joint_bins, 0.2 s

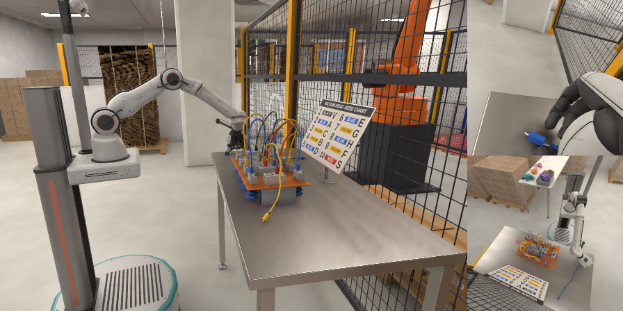R joints -4 54 73 -113 -62 118, 713 209 895, -24 15 -96, 53 84 -1, 17, tips 24 40 154, 24 93 157, 9 62 105, -14 57 94, -30 56 84. Torso joints 588. Base. Camera 205 -1385 1368, 31 91 -28, 95 -32 -1

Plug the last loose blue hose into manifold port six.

127 132 128 131 129 122 30 128 128 128 128 128 128 128 128 128 128 128 128 128 128 128 128 128 128 128
